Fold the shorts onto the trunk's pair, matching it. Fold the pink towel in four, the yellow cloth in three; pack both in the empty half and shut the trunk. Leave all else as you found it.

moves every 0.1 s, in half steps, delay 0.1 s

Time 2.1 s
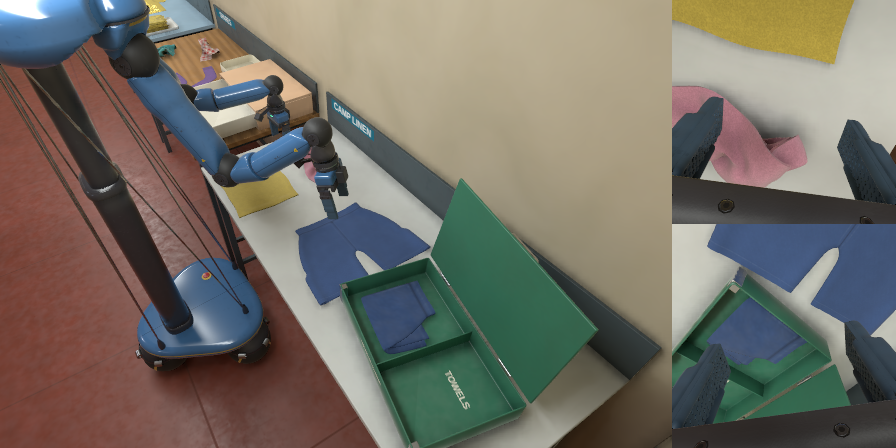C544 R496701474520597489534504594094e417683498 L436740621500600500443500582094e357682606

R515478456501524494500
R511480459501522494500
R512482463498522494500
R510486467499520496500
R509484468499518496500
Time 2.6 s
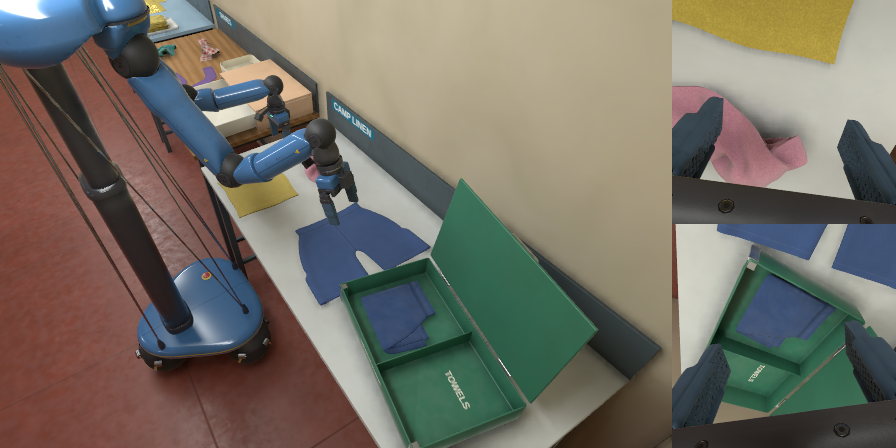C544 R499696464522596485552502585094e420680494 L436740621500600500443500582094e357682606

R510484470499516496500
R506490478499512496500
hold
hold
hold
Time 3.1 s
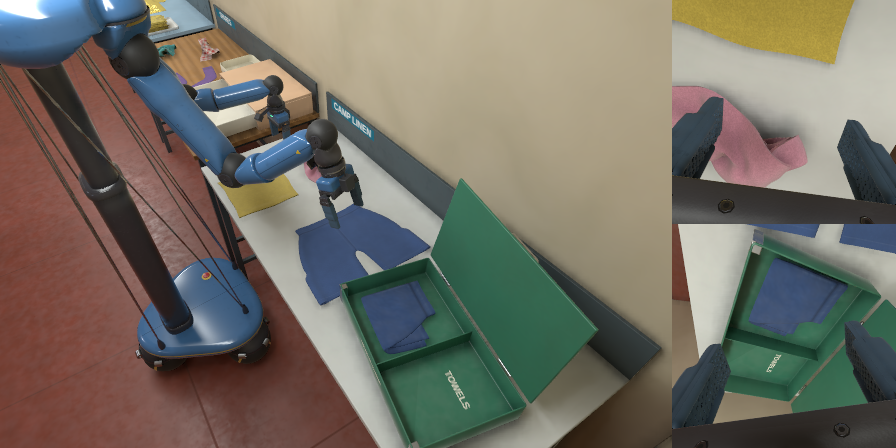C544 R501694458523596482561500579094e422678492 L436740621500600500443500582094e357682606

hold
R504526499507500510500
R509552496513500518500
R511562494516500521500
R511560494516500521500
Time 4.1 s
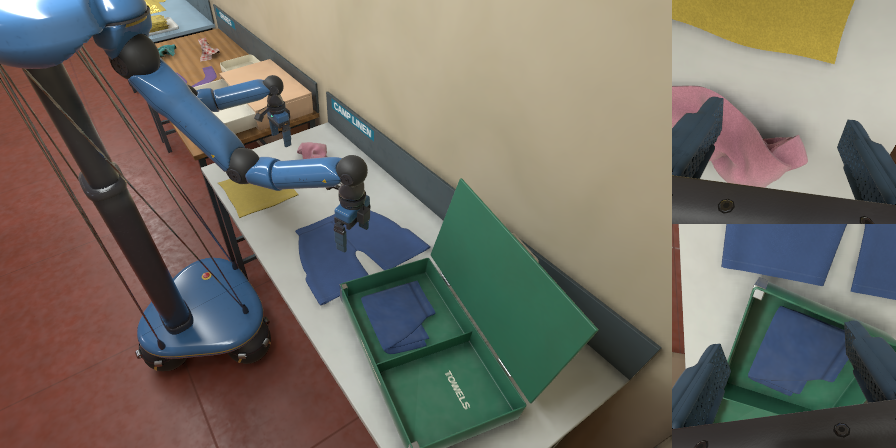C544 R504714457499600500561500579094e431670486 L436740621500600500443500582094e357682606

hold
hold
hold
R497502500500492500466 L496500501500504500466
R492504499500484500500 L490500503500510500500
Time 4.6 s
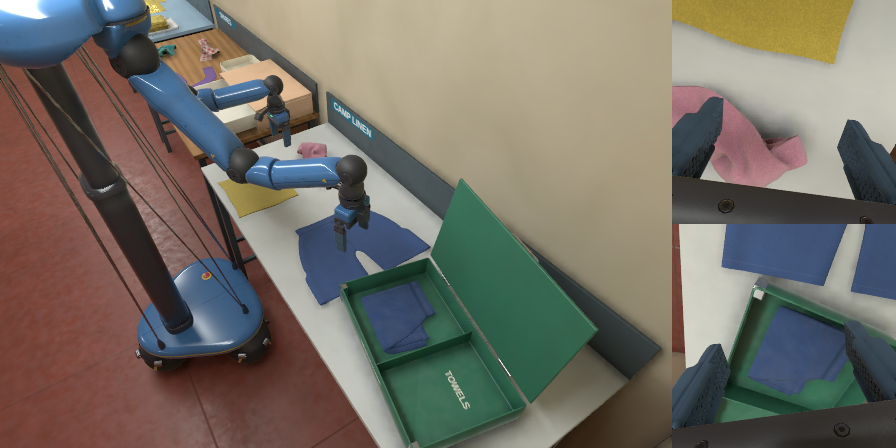C544 R504714457500600500560500580094e431670486 L436740621500600500444500583094e357682606

R489506498500482500500 L486500505500510500500
R490506500500482500500 L486500505500510500500
R492506499500482500500 L486500505500512500500
R490506497500480500500 L488502504500512500500
R489506498500480500500 L488502504500512500500
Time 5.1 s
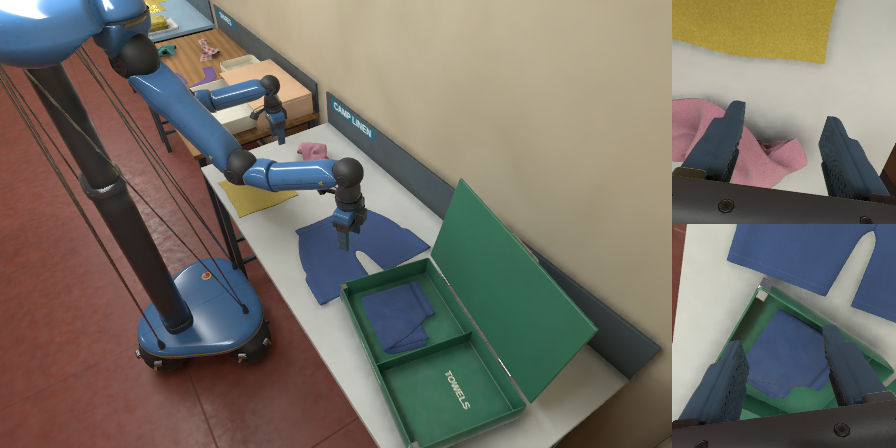C544 R502716457500600500545500589060e429672487 L432740623500600500453500588060e354684606

R489508498500480500500 L485502504500512500500
R489508498500478500500 L484500505500512500500
R489506498500478500500 L485500506500514500500
R489508498500476500500 L485502506500514500500
R489510498500476500500 L485502506500514500500
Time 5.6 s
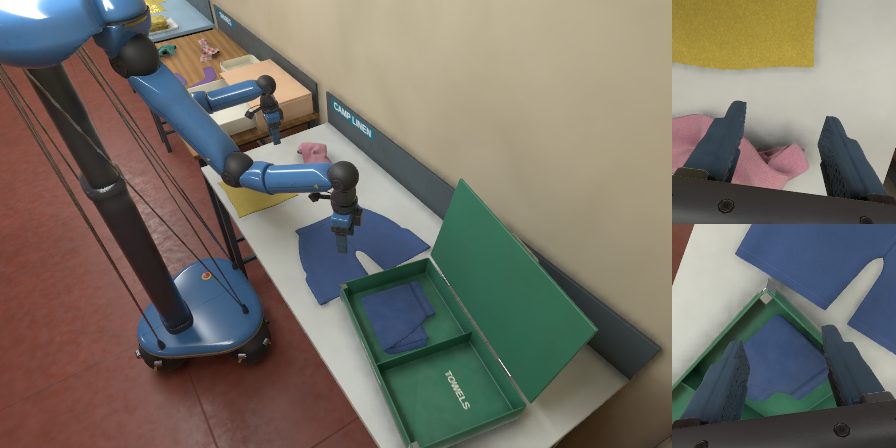C544 R499718456500600500526500597060e427674487 L428741624500600500464500593060e351685606

R487510500500474500500 L484502505500516500500
R487508500500474500500 L482502506500516500500
R486510498500472500500 L480502507500516500500
R486512498500470500500 L480502507500516500500
R486512498500470500500 L480502507500518500500
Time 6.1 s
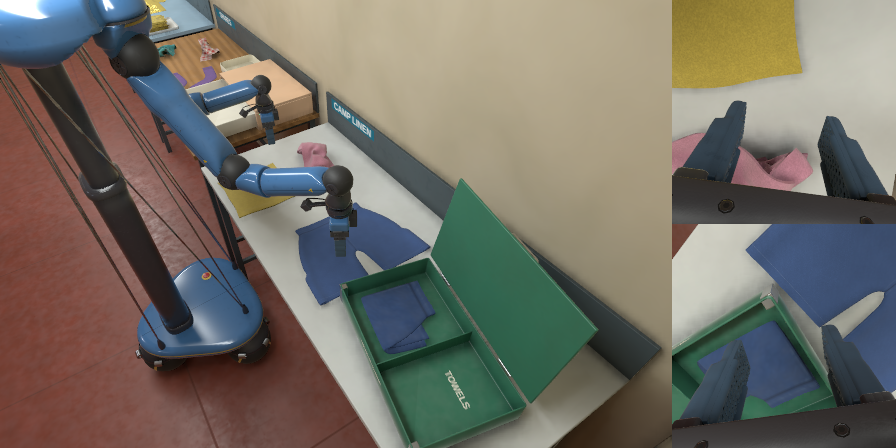C544 R495721456500600500500500600060e424677487 L424741626500600500478500598060e347687606

R488510497500470500500 L480502507500520500500
R486512498500468500500 L479502508500520500500
R486512498500466500500 L478504507501518502500
R486512498500466500500 L478502507500520500500
R486514498500466500500 L477502510500520500500
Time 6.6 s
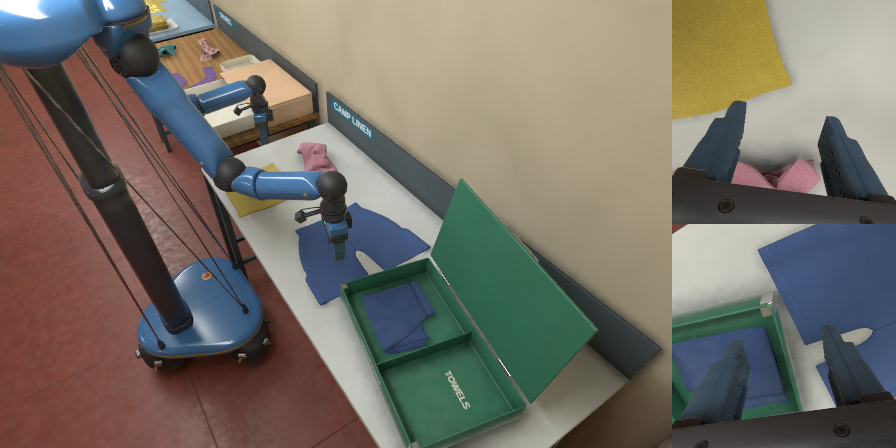C544 R492724455500600500469500595060e420679488 L418742628500600500497500600060e342689606

R486514498500464500500 L476504508500520500500
R486514498500464500500 L478502507500522500500
R488514497500464500500 L476502508500522500500
R488512497500466500500 L477502510500520500500
R492508499500480500500 L486502505
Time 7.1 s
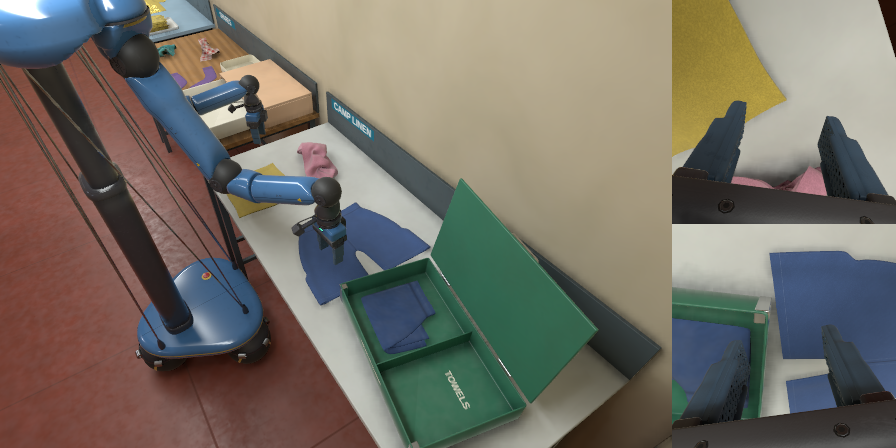C544 R488728455500600500439500579060e417681489 L412743630500600500517500598060e336691605

hold
L500500500
hold
R500500500500498500500 L498500501500502500500
R494506499500484500500 L490500503500510500500
R489512498500470500500 L480502507500518500500
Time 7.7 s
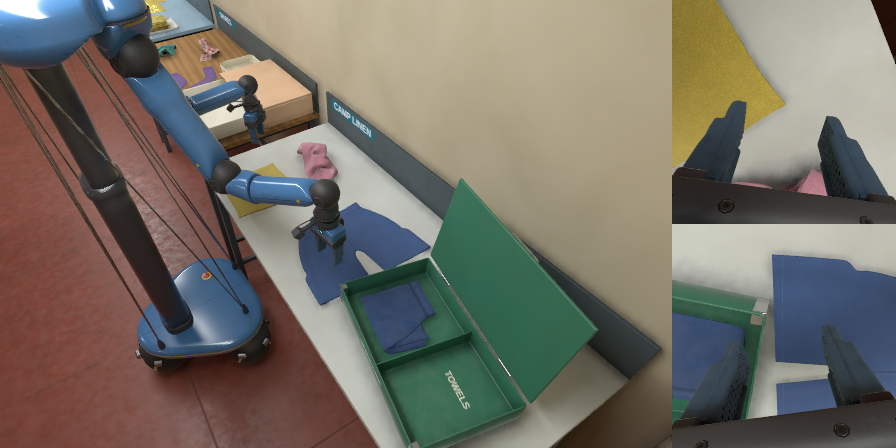C544 R487729455500600500432500574060e416681489 L410743631500600500522500598060e335691605

R486514498500464500500 L474502509500522500500
R486514498500464500500 L474502509500522500500
R488514497500464500500 L476502508500520500500
R489514498500466500500 L479502508500520500500
R490514497500466500500 L479504508500520500500
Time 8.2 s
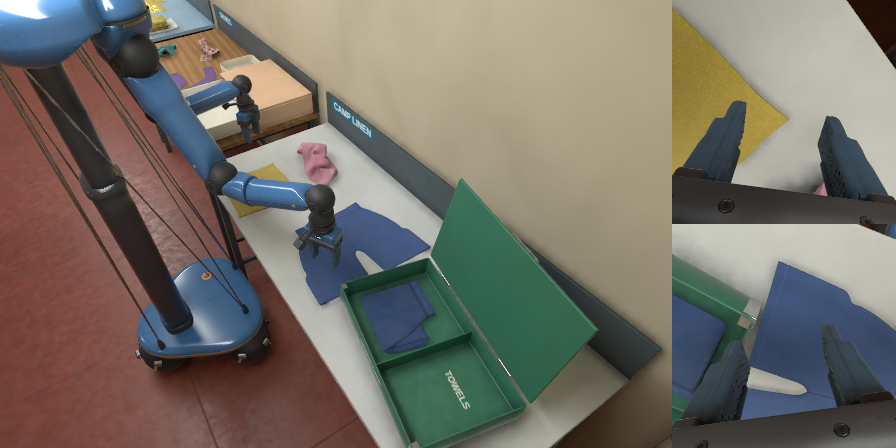C544 R484733454500600500412500547060e413683489 L404744633500600500541500591060e330692604

R490514497500466500500 L478504507501520502500
R489514498500468500500 L478502507501520502500
R489514498500468500500 L479502508500518500500
R492512499500470500500 L480502507500518500500
R492512499500472500500 L482502506500518500500
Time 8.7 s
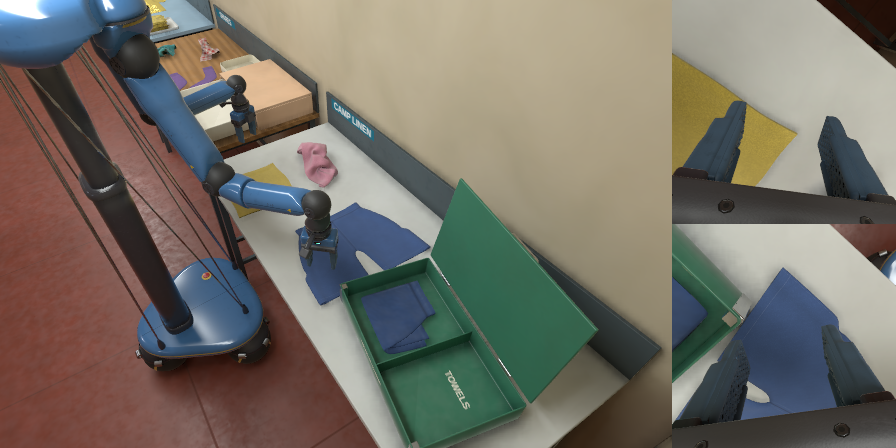C544 R481738454500600500401499517060e411684490 L398745635500600500557500582060e326693603

R492512499499472498500 L482502506500516500500
R492510499499472498500 L482502506500516500500
R493510498500474500500 L483502508500516500500
R493510498500476500500 L483502508502514499500
R493510498500476500500 L484502505502514499500
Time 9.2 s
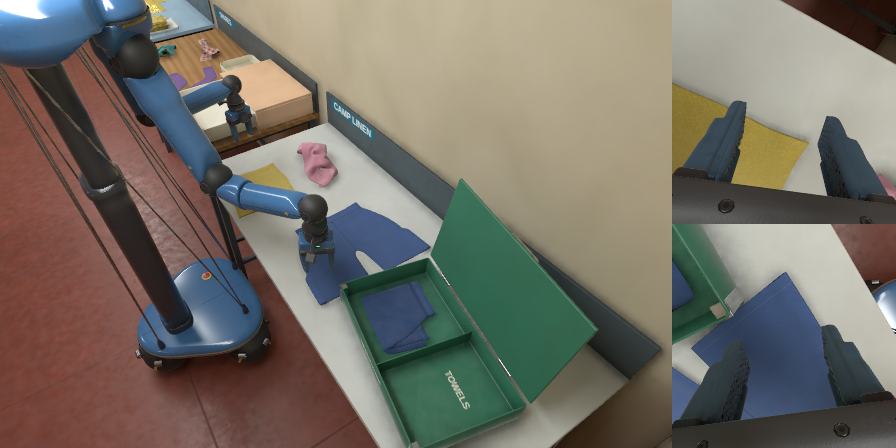C544 R479741453500600500400500491060e409685491 L393745637500600500570500572060e322693602

R493510498500476500500 L484500505500514500500
R494510499500478500500 L486500505500512500500
R494508499500480500500 L486502505500512500500
R494508499500480500500 L486502505500512500500
R496508498500480500500 L488502504500512500500
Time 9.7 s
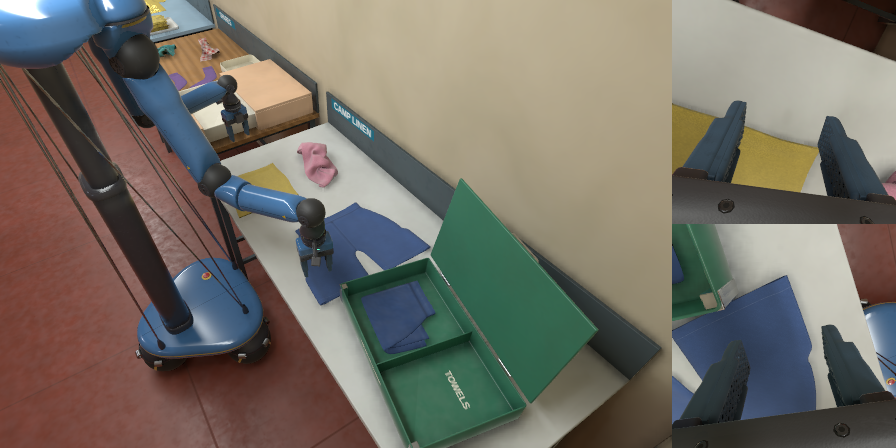C544 R477743453500600500405500469060e407686491 L389746639500600500578500563060e319694601

R497508500500482500500 L488502504500512500500
R496508501500482500500 L488500504500510500500
R494508499500482500500 L488500504500510500500
R496508498500484500500 L488500504500510500500
R497504500500490500500 L492500503500506500500
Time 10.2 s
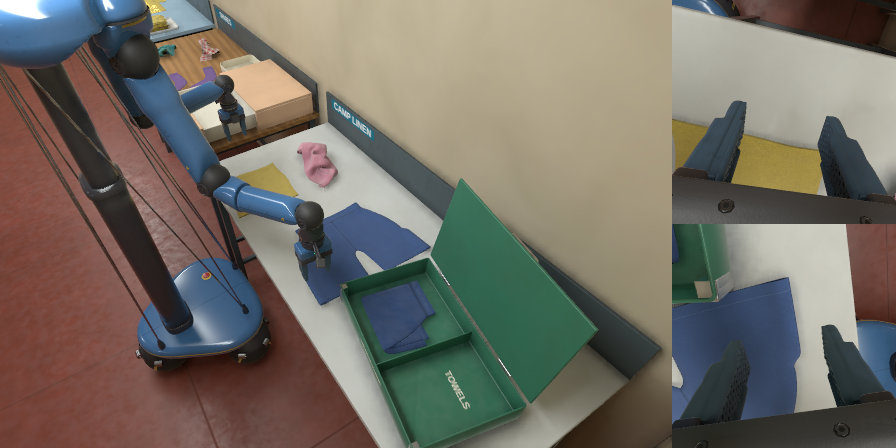C544 R476746452500600500412500453060e406686491 L386746640500600500584500554060e317694600

L498500501
hold
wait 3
R498500501
B500499500
R498500504 B500498500
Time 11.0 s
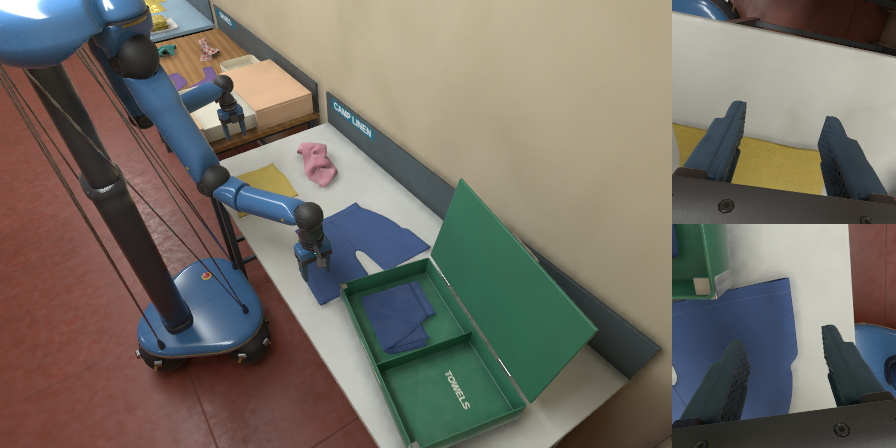C544 R476746452500600500413500450060e406686491 L385746640500600500585500553060e316694599

R498500504 B500497500
R498500504 B500497500
R498500504 B500497500
R495500506 B500497500
R494498509 B499496500
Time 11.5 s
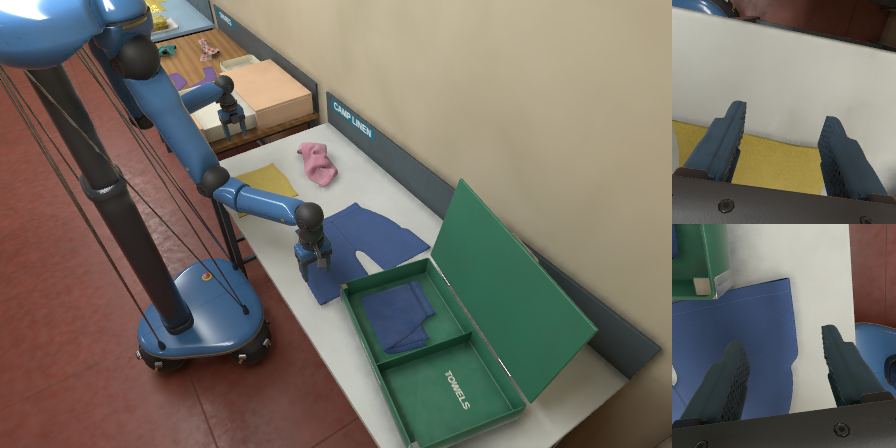C544 R476746452500600500413500450060e406687491 L386746639500600500585500553060e317694598

R494498509 B499495500
R493500508 B500495500
R493500508 B500495500
R494500509 B500494500
R494500512 B500493500
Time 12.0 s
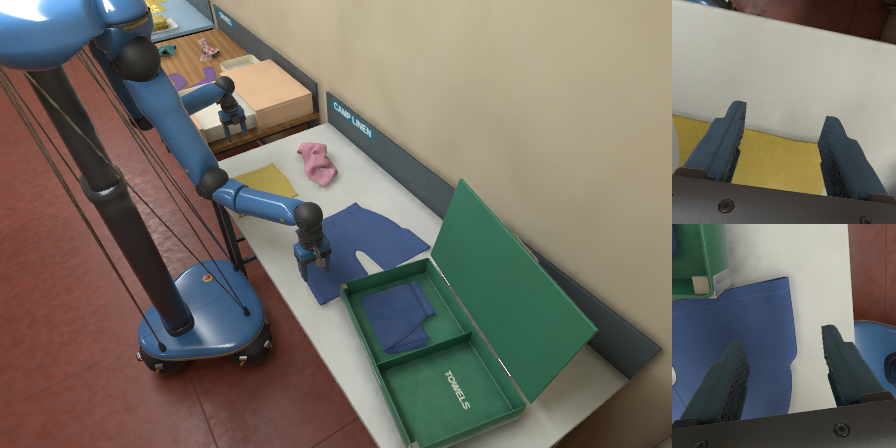C544 R476746453500600500413500450060e405688490 L387746637500600500585500553060e318694596

R494500512 B500493500
R491500512 B499493500
R491500512 B499492500
R491500514 B499491499
R491500514 B500491499
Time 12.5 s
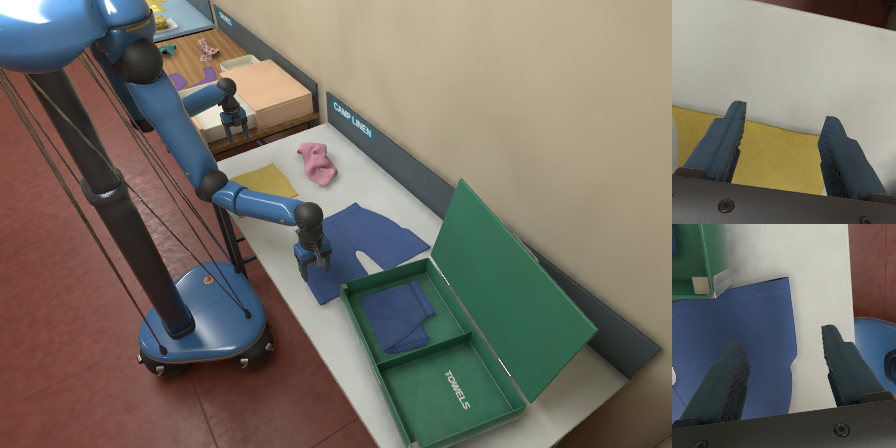C544 R476746452500600500413500450060e405689489 L389746633500600500585500553060e321694593

R491500514 B500491500
R492500516 B500491500
R490500517 B499490500
R486500518 B499490500
R486498518 B499489500
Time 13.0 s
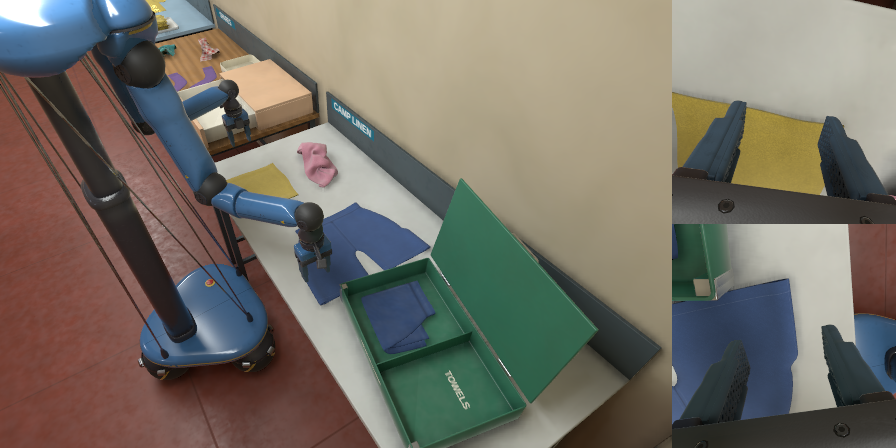C544 R476746452500600500413500451060e404690487 L392746629500600500585500552060e323694588

R489498518 B500489500
R489500518 B500489500
R488502521 B499488500
R488500521 B499488500
R486500521 B499488500
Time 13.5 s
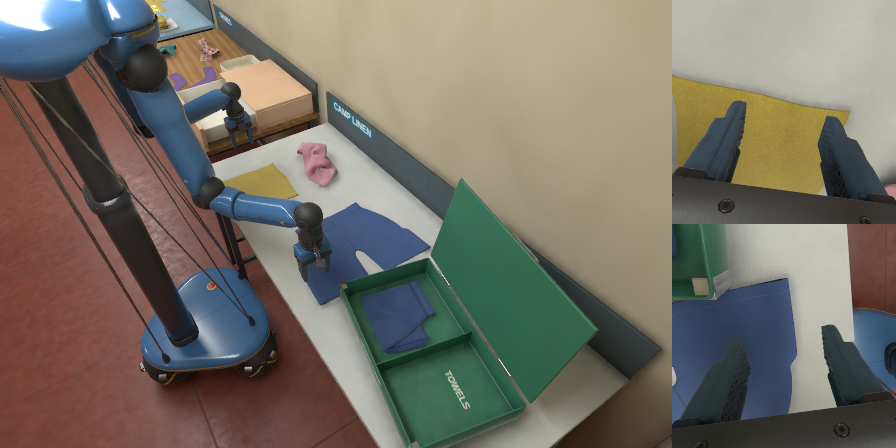C544 R476746452500600500413500451060e403692484 L396746623500600500585500552060e327694583

R486500521 B500487499
R485500524 B499486499
R487500522 B499486500
R487500522 B499486500
R485500524 B500486500
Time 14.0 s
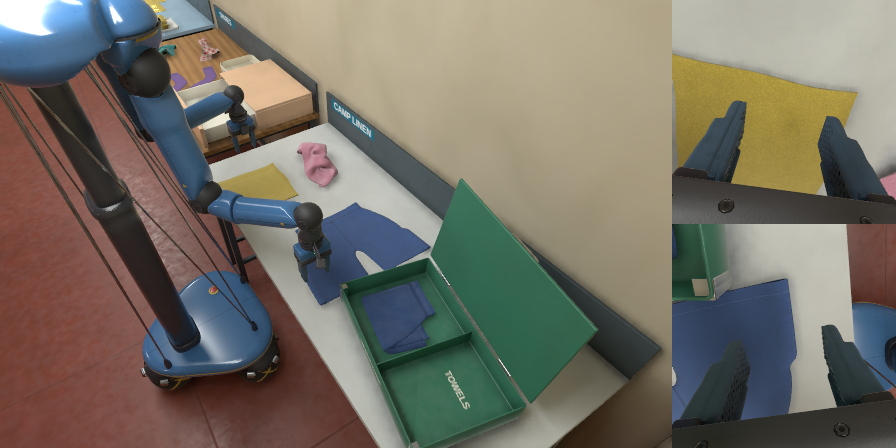C544 R476746452500600500413500451060e401693480 L400746616500600500585500552060e331694575

R484500525 B500486500
R484500525 B499486500
R484498525 B499485500
R484500525 B499485500
R485500526 B499485500
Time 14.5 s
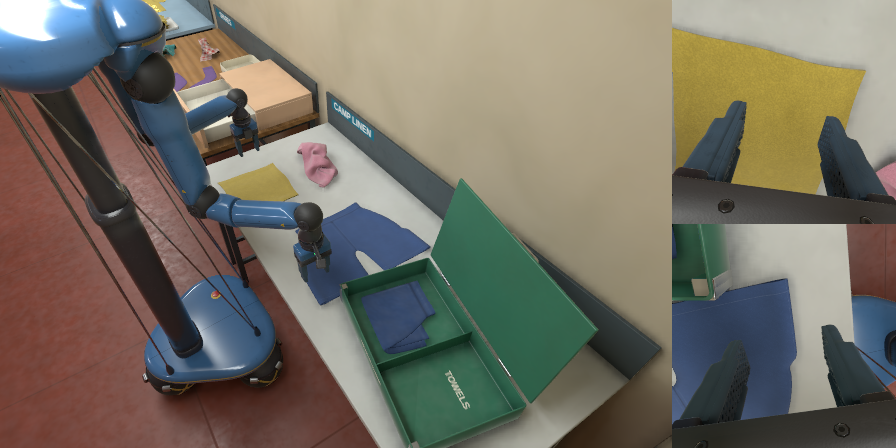C544 R476746452500600500413500451060e400694477 L404746610500600500585500552060e335694570

R485500526 B499484499
R483500528 B499484499
R483500528 L500500500 B499484500
R483500528 B499484500
R483498528 B499483500
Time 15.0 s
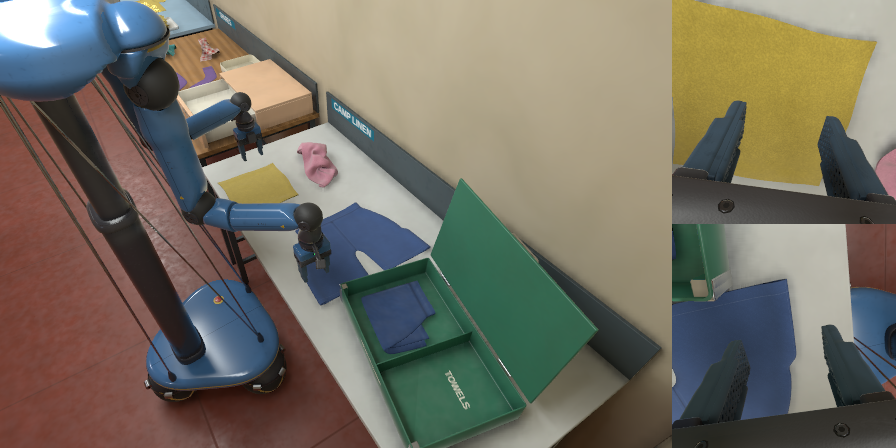C544 R476746452500600500413500451060e398694470 L409746602500600500585500552060e340694561

R482500526 B499483500
R483500528 B500483500
R483500528 B500484500
R482500529 B499483500
R481500532 B499483499
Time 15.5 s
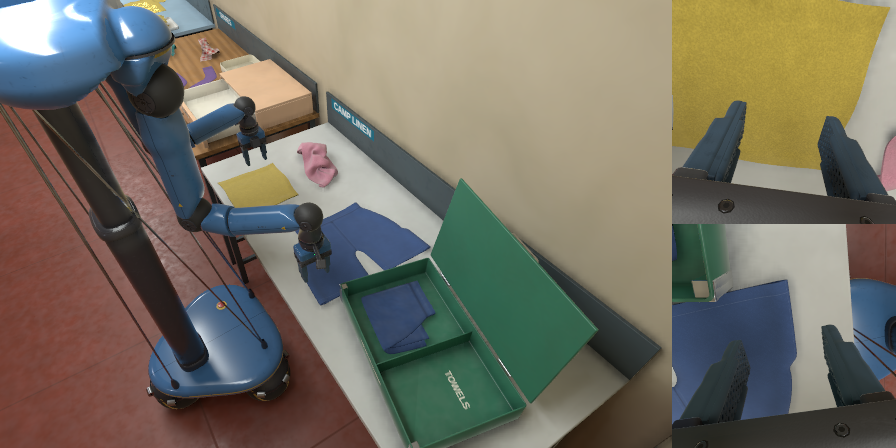C544 R476746452500600500413500451060e397694464 L413746595500600500585500552060e344694555

R482500529 B499483499
R482500526 B499483500
R482500529 B499482500
R483500530 B499482500
R483500530 B499483500
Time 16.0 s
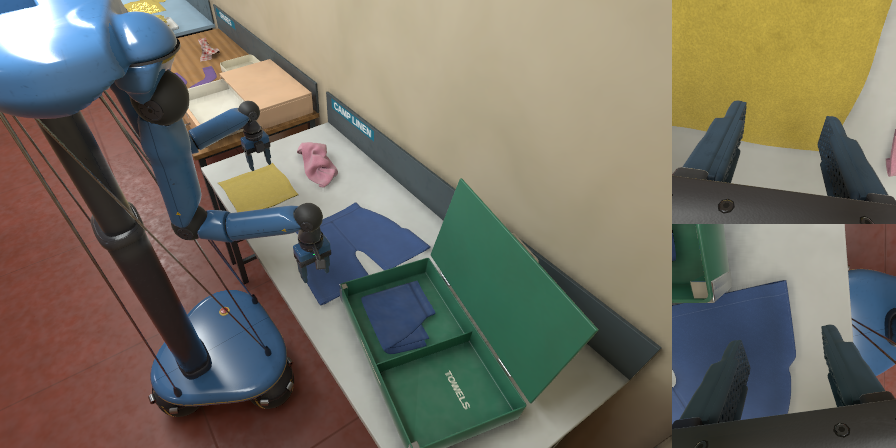C544 R476746452500600500413500451060e396693456 L418746586500600500585500552060e349694546

R482500529 B499483500
R480498530 B499483499
R480498530 B499482499
R482500529 B499482500
R483500528 B499483500
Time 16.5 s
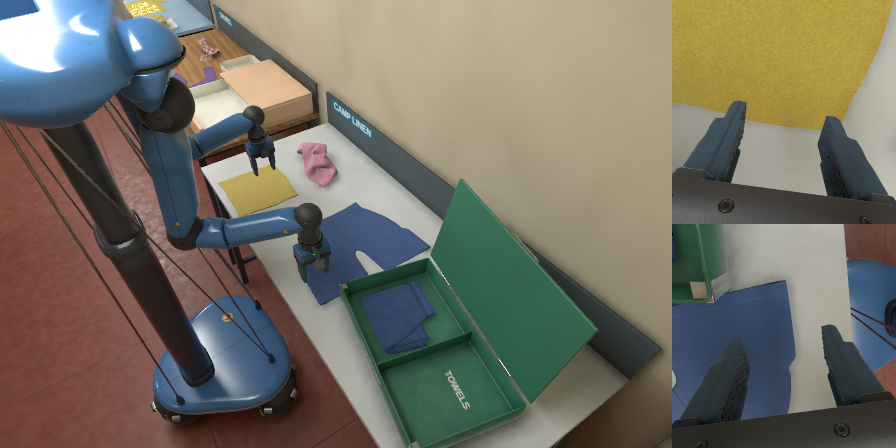C544 R476746451500600500413500451060e396693446 L423746578500600500586500552060e354694538

R482500529 B499483500
R481500532 B499483500
R483500530 B499483500
R482500529 B499483500
R482500529 B499483500
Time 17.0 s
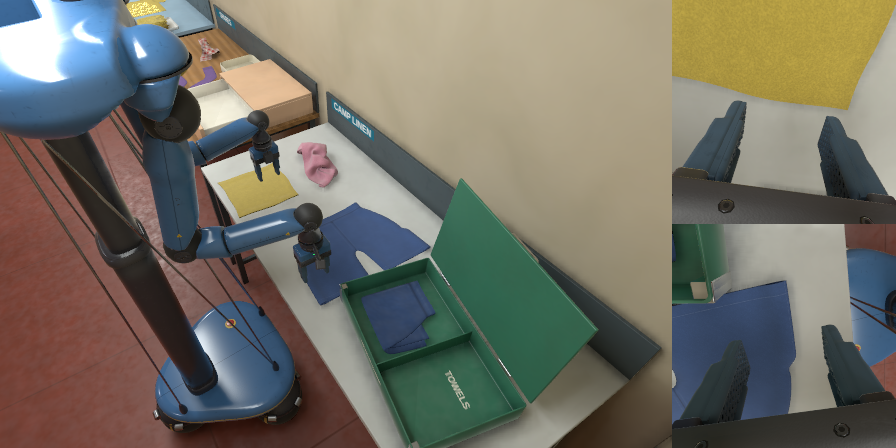C544 R476746451500600500413500451060e398692435 L428746570500600500585500552060e359694530

R483500528 B499483499
R483500528 B500483499
R483498528 B500483500
R485498529 B499483500
R483500528 B499484500
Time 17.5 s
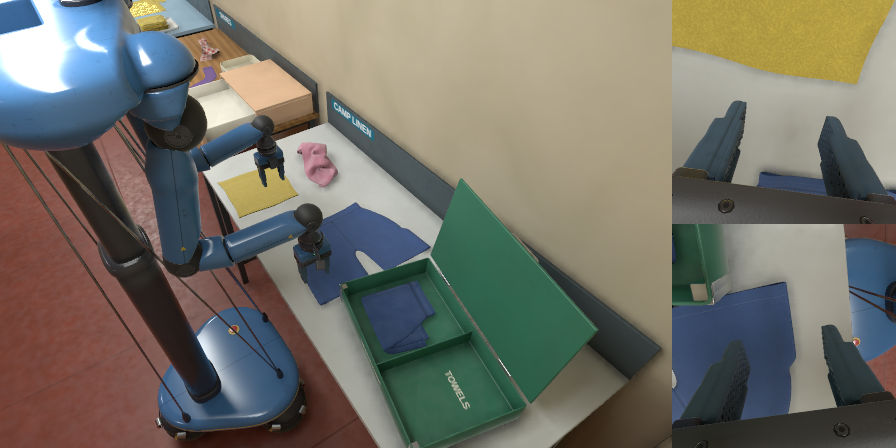C544 R476746451500600500413500451060e401691423 L434746562500600500586500552060e364694522

R482500526 B499484500
R482500526 B499484500
R483500528 B499484499
R485500526 B499484499
R485500526 B499485500
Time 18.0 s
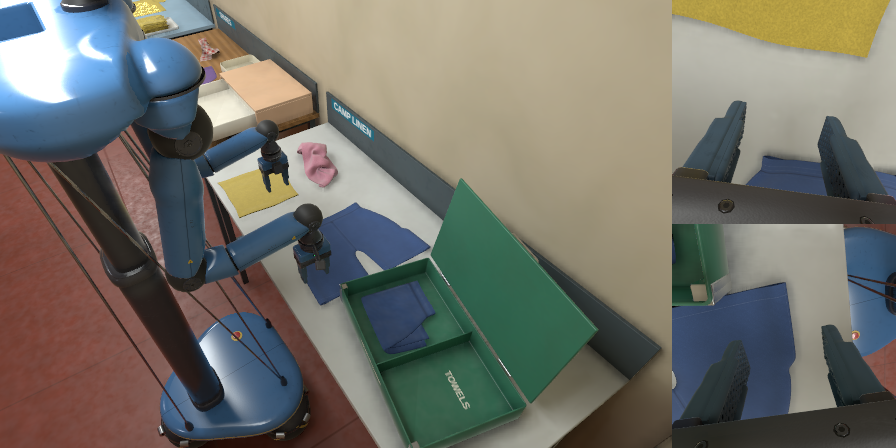C544 R476746451500600500413500451060e406691412 L438746554500600500586500552060e369694514

R485500526 B499485500
R485498526 B499485500
R484498525 B499485500
R485500524 B500486500
R485500524 B500486500
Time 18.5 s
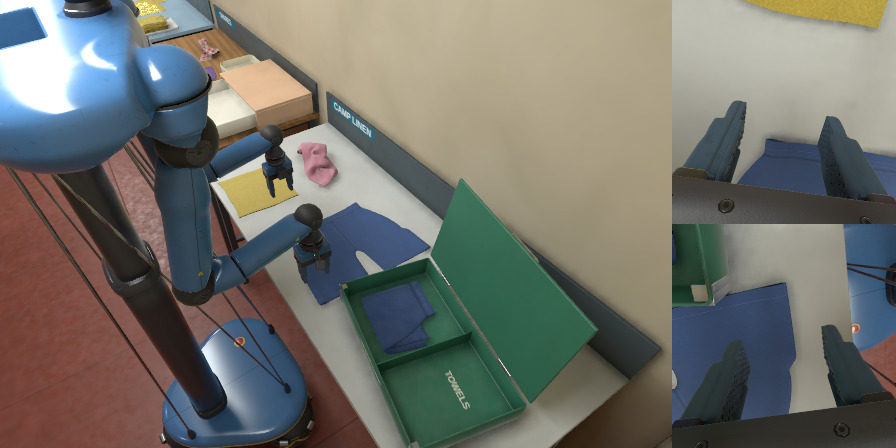C544 R476746451500600500413500451060e413691402 L442746547500600500586500552060e373694507

R485500524 B499486500
R487500522 B499487500
R487498522 B499487499
R487498522 B499487499
R486500521 B499487500
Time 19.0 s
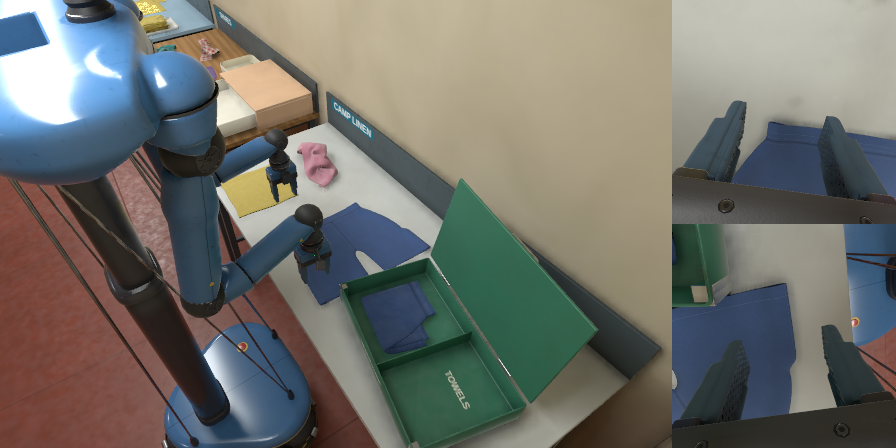C544 R476746451500600500413500452060e420692394 L447746540500600500586500552060e377694500

R487500520 B500488500
R489500518 B500488500
R489500518 B500489500
R487500520 B499489500
R487500520 B499490500
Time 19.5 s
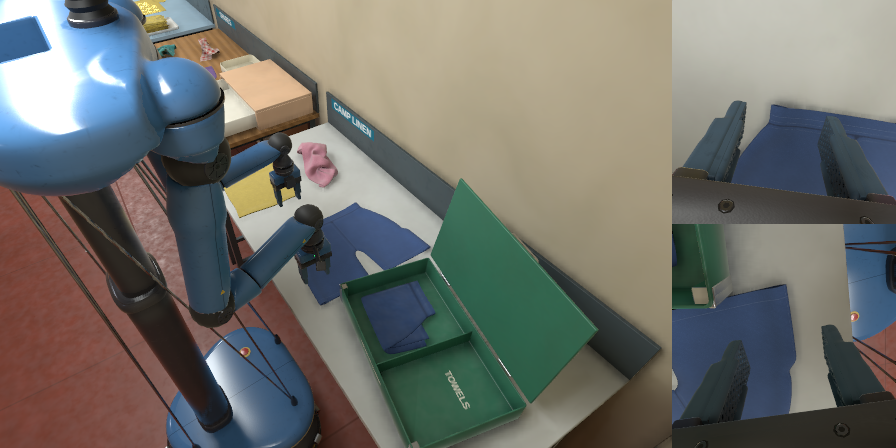C544 R476746450500600500412500452060e426692388 L450746534500600500586500552060e381694495

R489498518 B499490500
R489498516 B500490500
R491500514 B500490500
R492500516 B500491500
R492500516 B499492500
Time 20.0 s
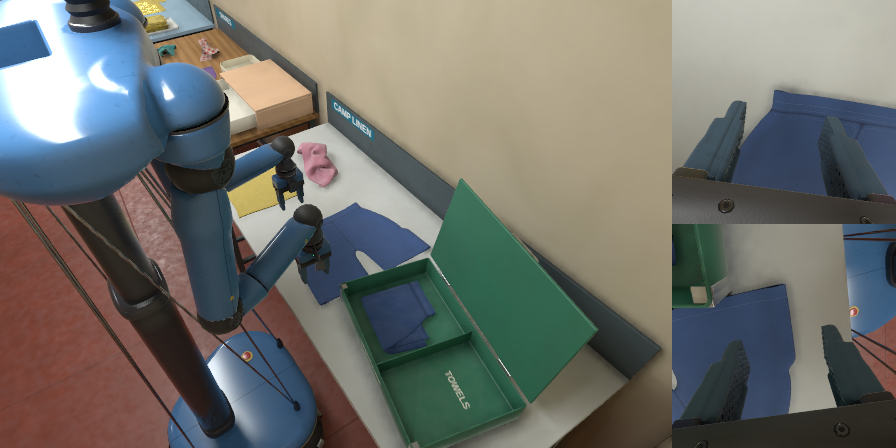C544 R476746450500600500413500452060e431692384 L453746530500600500586500551060e384694490

R491500514 B499492499
R490498513 B499492499
R491498512 B500493500
R493500510 B500493500
R496500511 B500493500
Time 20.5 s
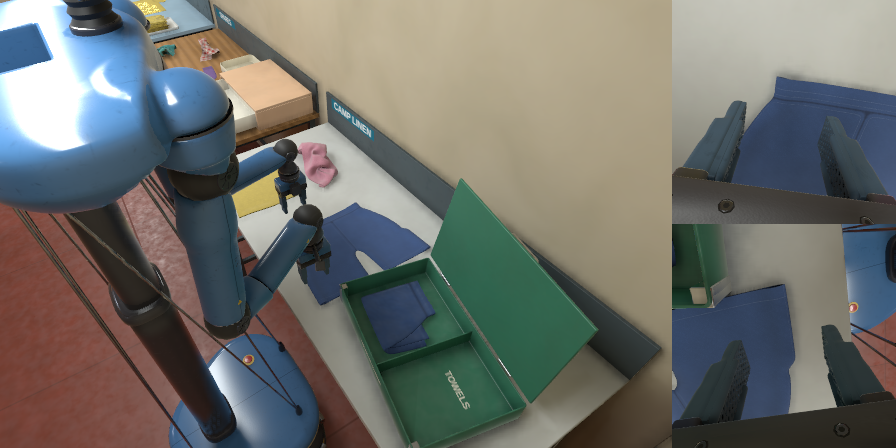C544 R476746450500600500412500452060e436693381 L455746525500600500586500551060e386694485

R496500511 B500494500
R494500509 B500495500
R493500508 B499495500
R493498508 B499496500
R495498506 B500496500
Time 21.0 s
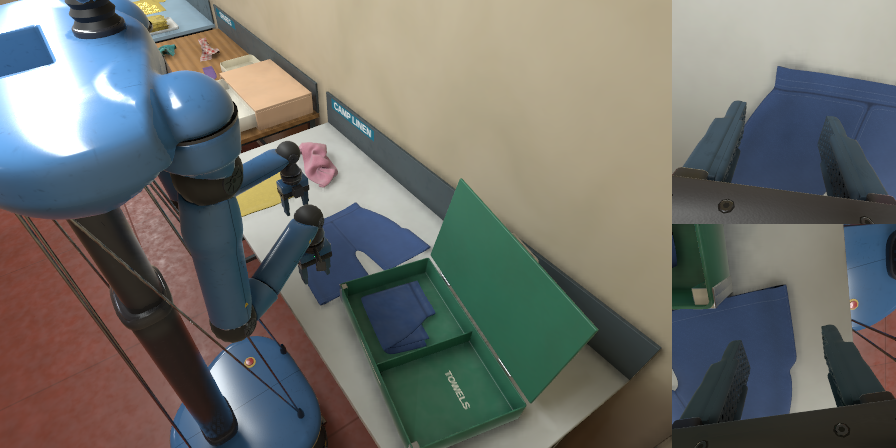C544 R476746450500600500412500452060e438693380 L457746523500600500586500551060e388694483

R496500505 B500496500
R499500506 B500497500
R499500506 B500498500
R498500504 B500498500
R497500502
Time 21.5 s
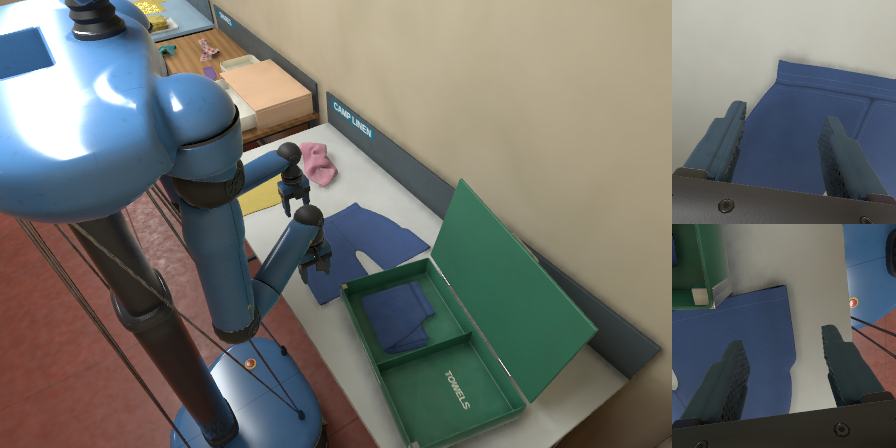C544 R476746450500600500412500452060e440693379 L458746521500600500586500551060e389694482

B500499500
R498498501
hold
R501500502
hold
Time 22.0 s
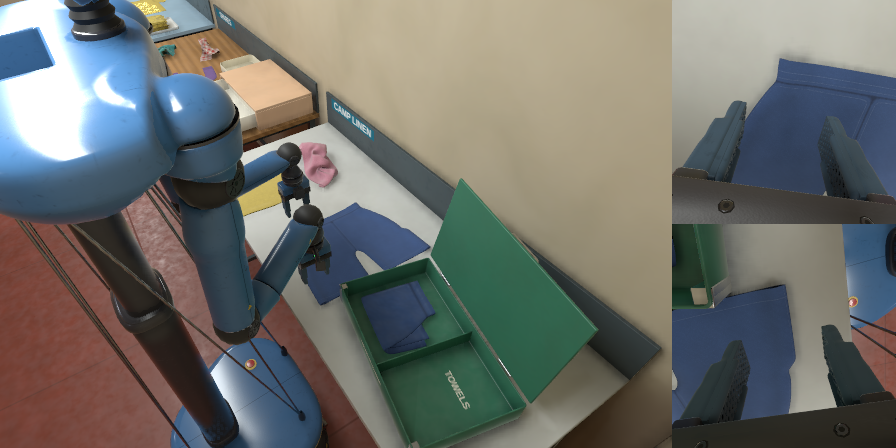C544 R476746450500600500412500452060e440693379 L458746521500600500586500551060e389694481

hold
hold
R504518502500500500485 L502518503500500500485
R508538504 L505538506
R510554507 L507554510
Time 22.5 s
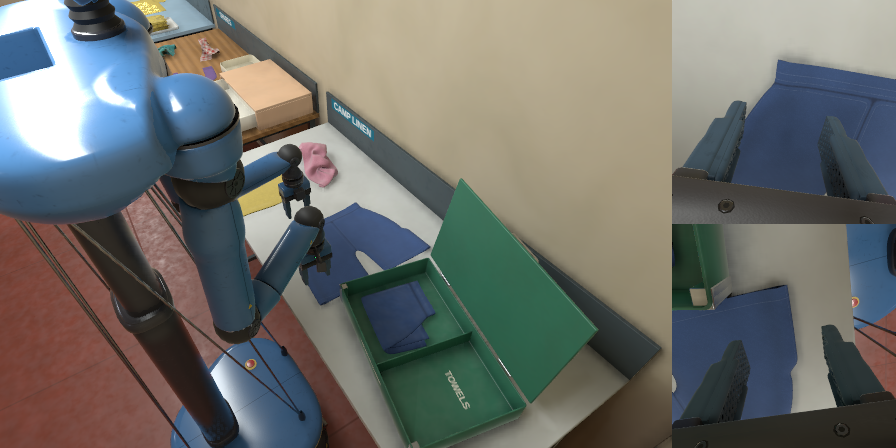C544 R477749451500600500412500452060e440693379 L459749521500600500586500551060e389694481

R512562509 L510562513500498500500
R514566509 L508564514
R514564509 L507564512
R510554507 L507556510
R508542507502502499500 L506542508
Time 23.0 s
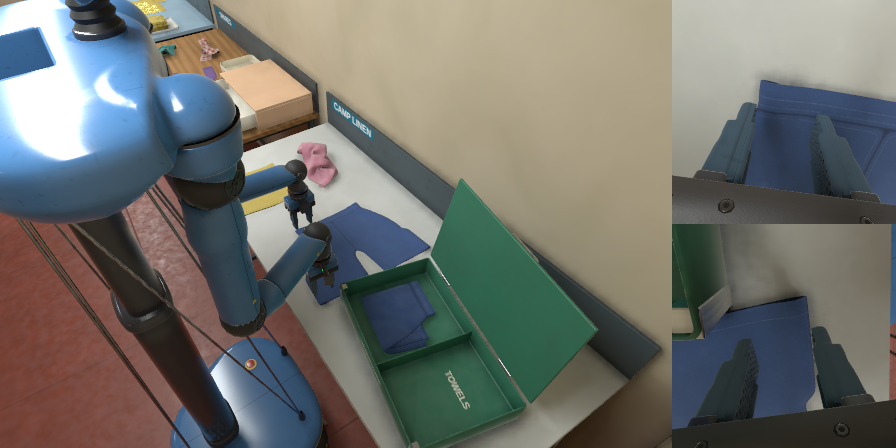C544 R480766453500600499412499452045e442694384 L461767525500600499585500552045e393694484

R505522504 L501522504
hold
R499500498
hold
L500500500
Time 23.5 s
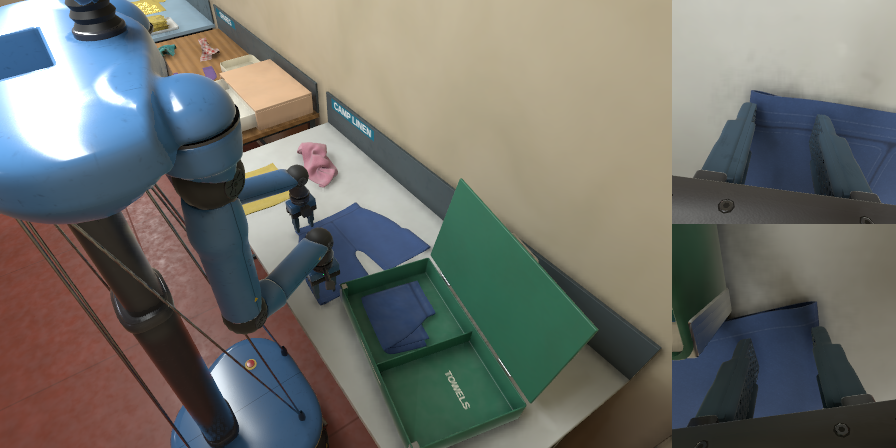C544 R481771454500600500412500452045e443694386 L461771526500600500585500552045e395693485

hold
hold
R500502500 L500502500
hold
R500502500 L500502500
hold
